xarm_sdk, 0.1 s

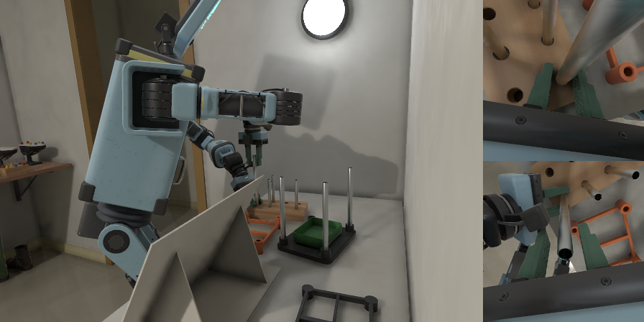R 376 43 941, -1 0 -100, 59 -81 0, 36. L 378 45 774, 27 -62 -74, -92 -40 0, 26. Base. Camera 28 -1061 1176, 25 95 -19, 96 -27 -6
right.set_servo_cartesian([376.0, 43.2, 940.7, -180.0, 0.4, 36.1])
right.set_gripper_position(281)
left.set_servo_cartesian([377.5, 44.8, 774.5, -179.9, -42.5, -66.5])
left.set_gripper_position(202)
base.move(0.0, 0.0, 0.0)

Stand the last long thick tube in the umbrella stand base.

right.set_servo_cartesian([376.0, 43.2, 930.6, -180.0, 0.3, 36.0])
left.set_servo_cartesian([377.5, 45.7, 769.5, -179.6, -42.1, -66.2])
base.move(-0.1, 0.0, 0.0)
